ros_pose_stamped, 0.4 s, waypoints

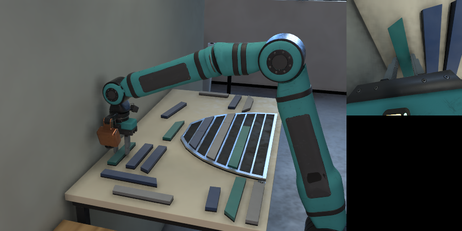R 781 62 821, 0 0 -100, -99 -13 0, 34. Camera 70 1096 1449, 41 -84 -37, -90 -44 -1
pose: {position: {x: 0.7815, y: 0.0619, z: 0.8209}, orientation: {x: -0.752, y: 0.660, z: 0.000, w: 0.002}}
gripper: {position: 0.0341}

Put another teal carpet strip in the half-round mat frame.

pose: {position: {x: 0.7818, y: 0.0621, z: 0.8212}, orientation: {x: -0.753, y: 0.658, z: 0.001, w: 0.001}}
gripper: {position: 0.0223}
